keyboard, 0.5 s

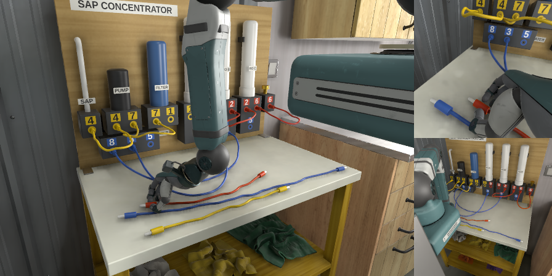R -148 405 630, -51 83 -23, -41 0 91, 9, tips 19 30 107, 18 63 108, 7 43 74. Camera 404, 0 32 95, 100 -1 0

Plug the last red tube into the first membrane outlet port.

> x5 index 1 -9 0
